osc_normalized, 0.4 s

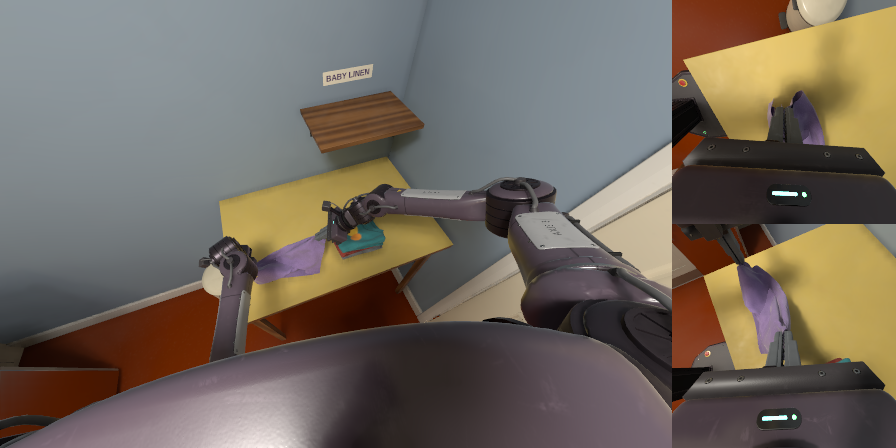R 528 -26 161, 13 65 -74, 98 -19 0, 2. L 471 232 90, 12 2 -99, 98 -13 12, 2. Base. Camera 126 -13 841, 54 -10 -83, -18 -98 0

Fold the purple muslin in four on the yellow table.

[-0.013, 0.021, 0.008, 0.002, 0.002, -0.040, 0.99, -0.043, 0.004, 0.367, 0.045, -0.147, -0.094, 0.99, 0.000, 0.000, 0.000]
